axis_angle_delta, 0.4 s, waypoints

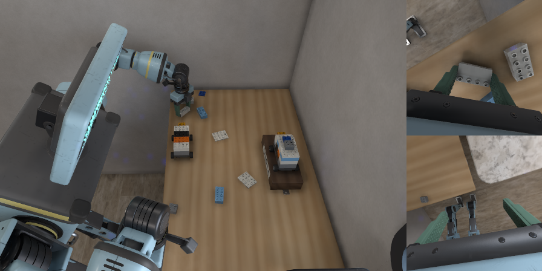R 377 -211 295, 0 0 -100, 0 -100 0, 110. L 340 603 25, 0 -1 -100, 59 80 -1, 62. Base. Camera 502 -498 1066, -4 67 -74, 100 6 0

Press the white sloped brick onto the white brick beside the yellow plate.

right position: 0.0 0.0 0.0
left position: 0.3 -4.1 6.2; rotation: 0.00 -0.01 -1.00 15.2; gripper: 5.3
